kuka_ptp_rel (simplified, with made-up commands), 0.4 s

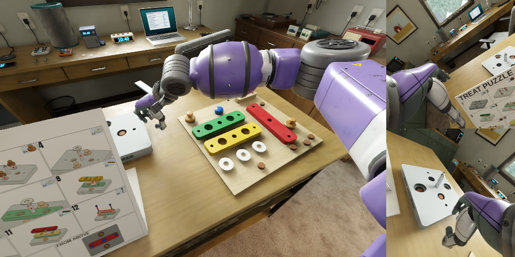R joints 118 44 -95 102 66 -50 34, 576 -91 71, 0 0 -100, 84 54 1, 21, tips 17 22 106, 17 72 107, 7 43 74, -10 40 66. L joints 143 82 -70 105 89 -95 23, 453 398 348, 0 0 -100, -100 0 0, 96, tips 15 12 123, 21 -106 124, 4 -106 125, -13 -107 122. Torso joints 359. Base. Head -27 45. Camera 178 -37 440, 62 -32 -71, -46 -89 0

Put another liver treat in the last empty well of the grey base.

R: PTP_REL {A1 1.31, A2 16.52, A3 -1.93, A4 11.11, A5 0.73, A6 1.60, A7 -2.94}
R: GRIP(21.1)
R: SET_middle({middle_x 0.0, middle_y -0.2, middle_z 1.2})
L: PTP_REL {A1 -0.14, A2 0.10, A3 -0.08, A4 0.06, A5 -0.01, A6 0.18, A7 -0.03}
SET_torso({t1 0.9})
